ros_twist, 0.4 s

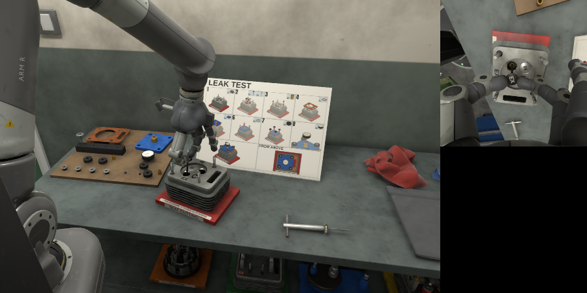R 407 -299 144, 0 10 -100, 82 -57 -5, 15, tips 0 -22 158, 30 101 173, 0 16 160, -30 100 174. Base. Camera -328 -270 622, 85 -14 -52, -16 -99 0

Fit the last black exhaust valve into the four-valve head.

twist: {linear: {x: 0.004, y: 0.016, z: -0.007}, angular: {x: -0.24, y: 0.06, z: -0.01}}
gripper: {position: 0.000}
thumb: {thumb_x: 0.000, thumb_y: 0.000, thumb_z: 0.000}
index: {index_x: 0.000, index_y: 0.000, index_z: 0.000}
middle: {middle_x: 0.000, middle_y: 0.000, middle_z: 0.000}
ring: {ring_x: 0.000, ring_y: 0.000, ring_z: 0.000}
cmd_vel: {linear: {x: 0.000, y: 0.000}, angular: {z: 0.000}}
